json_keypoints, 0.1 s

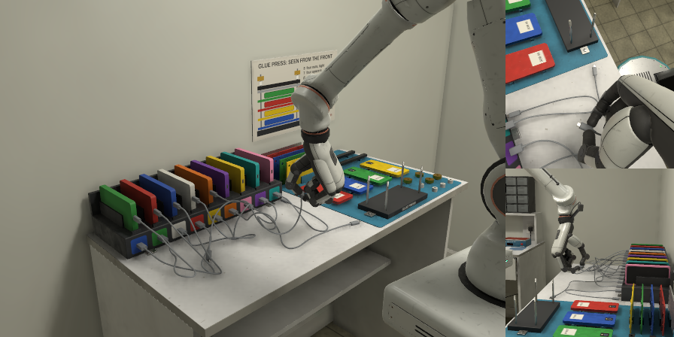R 591 42 87, 54 28 -80, -53 -63 -57, 0, tips 24 52 154, 26 80 156, 9 64 89, -15 60 80, -31 59 72. Base. Camera -288 748 572, 79 -51 -34, -55 -84 -2
{"arm": {"points": [526.4, 9.3, 182.7, 596.4, 48.6, 92.9, 585.8, 36.1, 81.5], "thumb": [24.4, 52.2, 154.2], "index": [25.8, 80.5, 156.4], "middle": [9.3, 63.7, 89.1], "ring": [-14.5, 60.4, 79.8], "little": [-31.0, 59.1, 72.4]}, "base": [0.0, 0.0, 0.000]}

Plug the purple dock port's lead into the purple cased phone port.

{"arm": {"points": [532.9, 12.2, 182.5, 603.2, 67.3, 101.7, 595.0, 54.9, 88.5], "thumb": [25.1, 57.6, 152.0], "index": [26.9, 74.5, 153.4], "middle": [9.4, 63.0, 89.8], "ring": [-14.4, 60.4, 79.9], "little": [-30.3, 58.8, 72.9]}, "base": [0.0, 0.1, 0.000]}
